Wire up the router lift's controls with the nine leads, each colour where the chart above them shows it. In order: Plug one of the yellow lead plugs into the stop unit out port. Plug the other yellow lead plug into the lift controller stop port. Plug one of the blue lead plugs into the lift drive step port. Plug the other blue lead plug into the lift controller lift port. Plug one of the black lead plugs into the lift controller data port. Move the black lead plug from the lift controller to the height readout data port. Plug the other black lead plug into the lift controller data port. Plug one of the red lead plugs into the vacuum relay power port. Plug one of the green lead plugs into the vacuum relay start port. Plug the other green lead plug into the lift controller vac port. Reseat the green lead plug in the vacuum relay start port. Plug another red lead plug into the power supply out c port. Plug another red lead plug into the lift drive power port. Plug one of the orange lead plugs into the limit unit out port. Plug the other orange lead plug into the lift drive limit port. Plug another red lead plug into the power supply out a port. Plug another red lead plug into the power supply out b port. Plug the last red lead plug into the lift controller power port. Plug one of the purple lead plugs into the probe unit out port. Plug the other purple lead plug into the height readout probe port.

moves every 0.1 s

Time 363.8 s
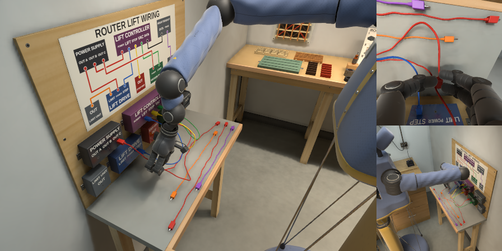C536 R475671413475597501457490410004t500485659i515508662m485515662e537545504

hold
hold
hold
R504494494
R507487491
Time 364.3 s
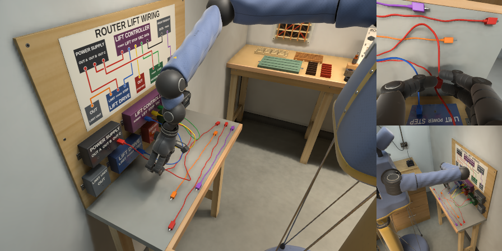C536 R476669412476597501457490411004t500485659i515508662m485515662e537545503

R508474492
R506464496500500501500
R501461506t500521485m500479487
R496466516t500524483i500479485m500477486
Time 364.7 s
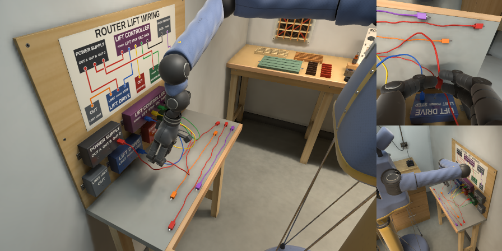C536 R477656413474597501457489410004t500485659i515508662m485515662e537538506

R487476527t500526481i500477483m500475484
R479488530t500523484i500479485m500477486e510489516
R471500529t500520486i500481487m500480488
R468509523
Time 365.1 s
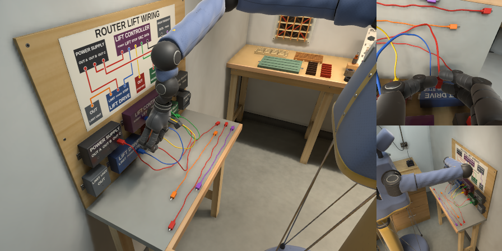C536 R467653425475597501457489410004t500485659i515508662m485515662e541533512

R472519513t500521485m500479487
R479529504
R486531496t500524483i500479485m500477486e492520486
R489528490t500526481i500477483m500475484e491518484
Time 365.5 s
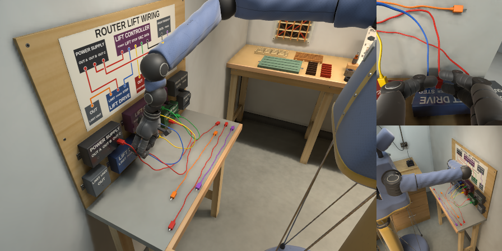C536 R458664427475597501457490411004t500485659i515508662m485515662e539540509

R493523487t500527480i500476482m500474483
R495519487
R497513491t500526481i500477483m500475484
R498507494t500523484i500479485m500477486
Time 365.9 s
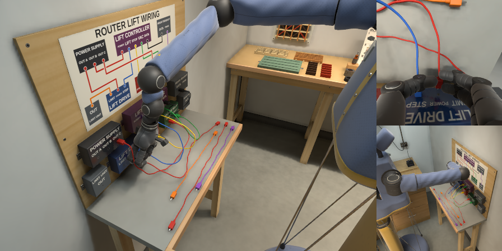C536 R456672423475597501457489411004t500485659i515508662m485515662e537546504

R499502496t500520486i500481487m500480488
hold
hold
hold
R500499499508501503500
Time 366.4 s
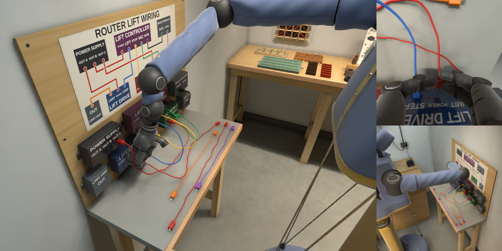C536 R456672423474597502456490411004t500485659i515508662m485515662e536546503

R499500499515503506500
R499500497518503507500t500521485m500479487
R499500498518502507500t500524483i500478485m500477486
R500499499512501505500t500526481i500477483m500475484
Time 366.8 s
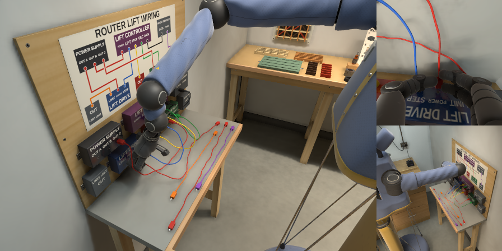C536 R455673423466591524454506411004t500485659i515508662m485515662e529544490

Rt500527480i500476482m500474483
R501499501502501500500t500526481i500477483m500475484
Rt500523484i500479485m500477486
Rt500520486i500481487m500480488
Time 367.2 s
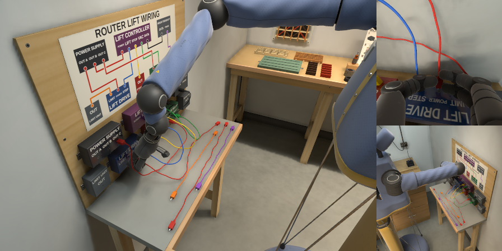C536 R455673424465590527453508412004t500485659i515508662m485515663e527544486

hold
hold
hold
R498497500499500499500
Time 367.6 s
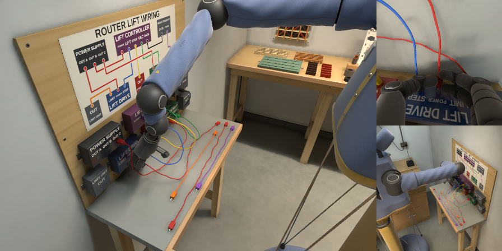C536 R455673423466590527453508412004t500485659i515508662m485515662e527544486

R495497501498499498500
R493497502499499498500
R493498502
R493498502e499498498
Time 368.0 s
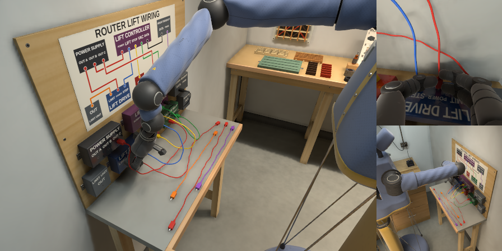C536 R452672424467591525454508412004t500485659i515508663m485515662e528544487

R493499502t500523484i500479485m500478486
R492499503t500525482i500477484m500476485
R490499504t500527480i500476482m500474483
R487499506
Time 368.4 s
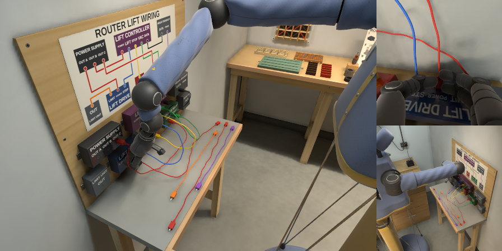C536 R451672425467591525454508411004t500485659i515508662m485515662e527543486

R487499506
R486499506
R486499506499501499500
R489500504
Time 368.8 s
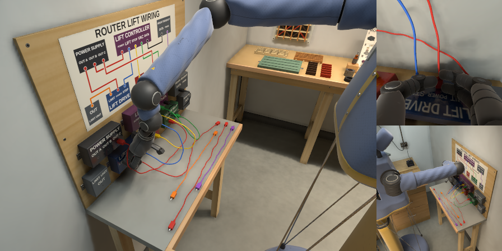C536 R451672425467591525455509411004t500485659i515508662m485515662e527544486

R492500503
R495500502
R497500501
R497500500
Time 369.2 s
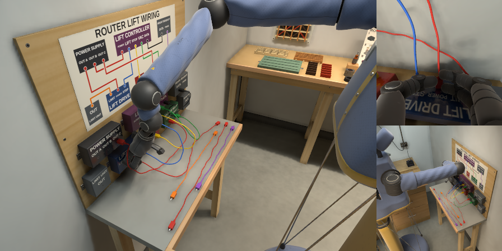C536 R451672425467591525454508411004t500485659i515508662m485515662e527543486

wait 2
R495500501
R494500502
R491500503
R489500504
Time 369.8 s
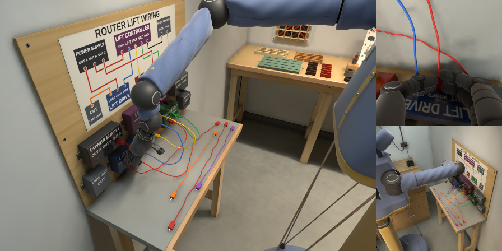C536 R451672425467591525454508411004t500485659i515508662m485515662e527544486

R488500505
hold
R491500503
R494500502
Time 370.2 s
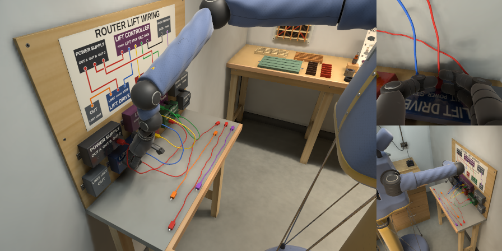C536 R451672425467591525454508411004t500485659i515508662m485515662e528544486

R497500501
R498500500
R499500499
hold
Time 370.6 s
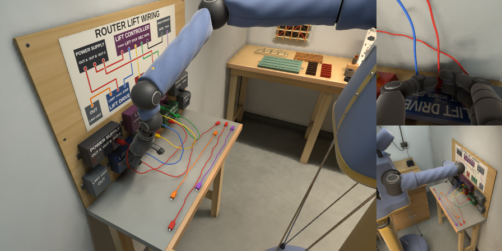C536 R451672425467591525454508411004t500485659i515508662m485515662e527544487

hold
Rt500524482i500479485m500477485
R498500500t500512491i500493492m500488491
Rt500497499i500509497m500502496
Rt500491501i500514499m500507498
Rt500490501i500515499m500508498
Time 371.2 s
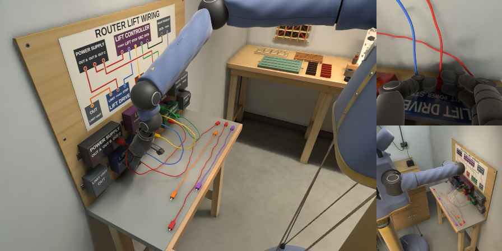C536 R450672425467591525454508412010t500482658i515514659m485517659e528544487

Rt500490501m500507500
Rt500497499i500503500m500503500
hold
Rt500502500
hold
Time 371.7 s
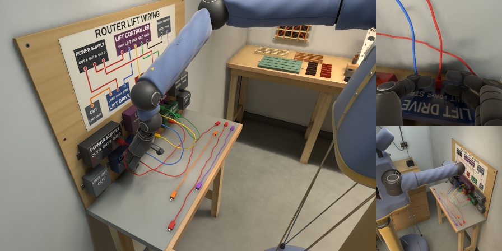C536 R450672425467591525454508412025t500475658i515523660m485523660e528544487

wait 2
R500497499
R501496499e499497498
R503493497
R506488495
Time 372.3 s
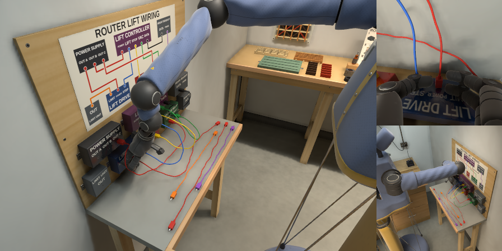C536 R451671425467591525454508411024t500476659i515523660m485523660e527542486

R508484494
R509482494
R508485494
R506489495m500499501
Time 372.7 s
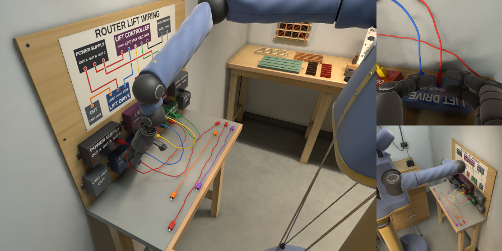C536 R454665423468591525454508412024t500476659i515523660m485523660e528539487

R504493496
hold
hold
hold
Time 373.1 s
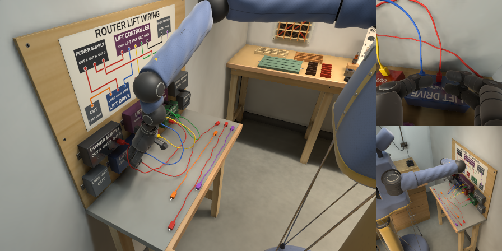C536 R455664422468591525454508412024t500476659i515523660m485522660e527538487

hold
hold
Rm500501500
hold
R498501499
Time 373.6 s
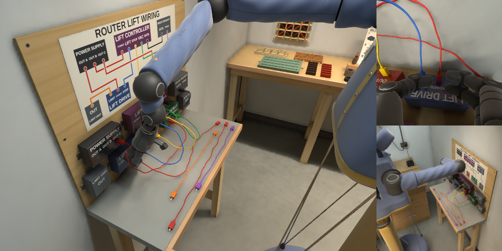C536 R455664422468591525454508412024t500476659i515523660m485522660e527538487

R495503501501500501500
R492507503502499501500m500500499
R489510505503499501500
R489511505
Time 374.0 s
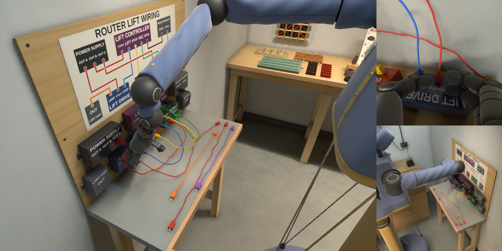C536 R451668424467590527455510411024t500476659i515523660m485522660e527540486

R493511503
R497511502501500500500m500501500
R499510501
R499506500e499504497
